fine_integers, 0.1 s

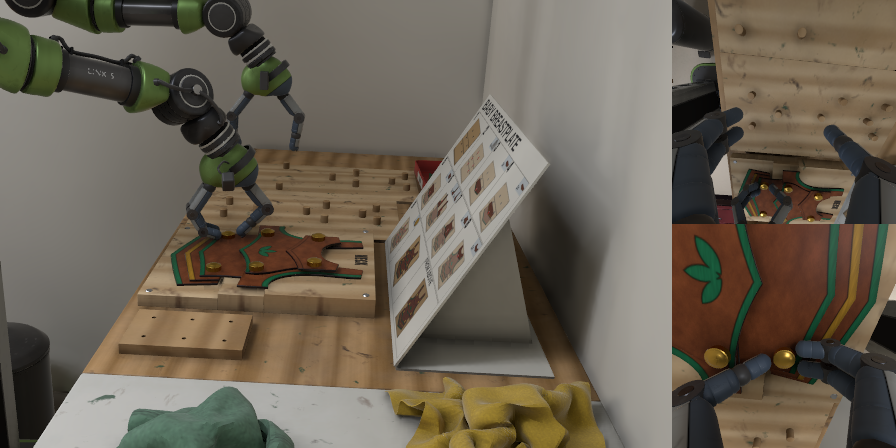R 370 -65 2, -1 0 -100, -99 -16 1, 24, tips 0 -21 129, 12 20 130, -12 20 131. L 419 166 104, -1 -1 -100, 100 -8 -1, 89, tips 0 53 145, 12 -52 147, -12 -53 146. Base. Camera 465 -1261 453, 6 94 -33, 100 -5 4
36983,-6527,191,23838,-20333,-41,2440,0,-2143,12942,1151,1970,13037,-1151,2045,13108,41873,16577,10371,-23046,-21326,166,8877,0,5346,14522,1152,-5219,14658,-1151,-5263,14650,0,0,0

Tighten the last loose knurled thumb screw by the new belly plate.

37012,-6553,139,24127,-20055,-49,2396,0,-2149,12936,1152,1953,13026,-1151,1979,13099,41878,16587,10361,-23040,-21319,154,8896,0,5317,14525,1151,-5295,14652,-1151,-5231,14652,1,2,1
